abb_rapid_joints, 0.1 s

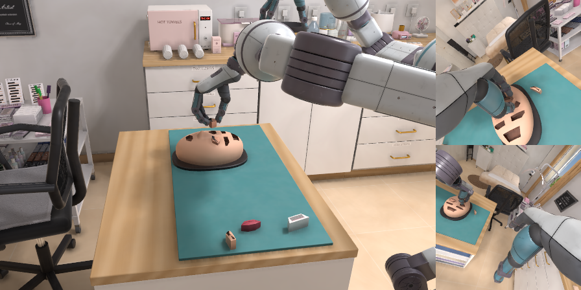R joints 36 81 49 112 88 -103 15, 515 -587 1158, 0 0 -100, 100 0 0, 119, tips 21 -14 152, 30 130 154, 6 130 155. L joints 140 -3 -99 83 68 -86 96, 767 -279 927, 0 1 -100, -99 -15 0, 16, tips 21 -39 153, 30 -74 154, 6 -76 154. Torso joints 282. Base. Camera 733 820 1371, 1 -90 -44, -100 -1 0
T_ROB_R: MoveAbsJ [36.3,81.3,48.9,111.7,87.7,-103.5,15.5], vmax, fine, tool0;
T_ROB_R: g_MoveTo 119.0;
T_ROB_R: Set_thumb [21.3,-13.6,151.9];
T_ROB_R: Set_index [30.0,129.6,153.6];
T_ROB_R: Set_middle [5.7,130.2,154.5];
T_ROB_L: MoveAbsJ [139.6,-2.5,-98.7,82.6,67.7,-85.6,95.6], vmax, fine, tool0;
T_ROB_L: g_MoveTo 16.3;
T_ROB_L: Set_thumb [21.3,-38.7,152.8];
T_ROB_L: Set_index [30.2,-74.5,154.3];
T_ROB_L: Set_middle [5.6,-76.4,154.1];
Set_torso [282.2];
Set_base [0.0,0.0,0.0];

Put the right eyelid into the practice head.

T_ROB_R: MoveAbsJ [36.3,81.2,48.9,111.8,87.7,-103.6,15.5], vmax, fine, tool0;
T_ROB_L: MoveAbsJ [137.9,-2.2,-97.4,83.2,65.7,-86.5,95.2], vmax, fine, tool0;
T_ROB_L: g_MoveTo 1.0;
T_ROB_L: Set_thumb [21.4,-46.3,151.0];
T_ROB_L: Set_index [29.9,-69.0,152.7];
T_ROB_L: Set_middle [5.8,-73.9,153.1];
Set_base [0.0,0.1,0.0];
